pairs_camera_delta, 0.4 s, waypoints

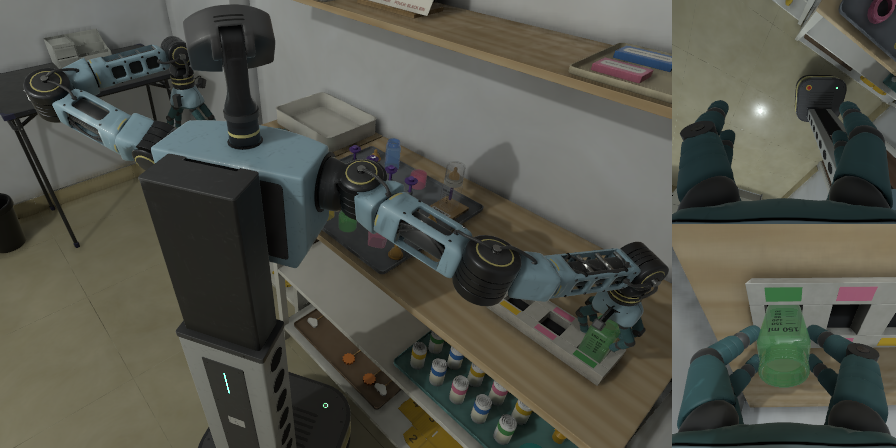R 577 232 984, 12 70 70, -64 -48 60, 46, tips 19 -31 131, 19 31 131, -19 31 131, -19 -31 131. L -403 -263 1296, 0 78 62, 94 21 -27, 112, tips 19 66 131, 19 -66 131, -19 -66 131, -19 66 131. Base. Camera 893, 0 -78 -62

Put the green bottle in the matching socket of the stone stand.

R: position x=+0 y=+10 z=+8 rotation rx=-0.5 ry=+0.1 rz=-0.1 grip=-15 thumb thumb_x=+0 thumb_y=+16 thumb_z=-4 index index_x=+0 index_y=-25 index_z=-8 middle middle_x=+0 middle_y=-25 middle_z=-8 ring ring_x=+0 ring_y=+24 ring_z=-7 | L: position x=+0 y=+0 z=+0 | base forward=+0 left=+0 turn_left=+0.0
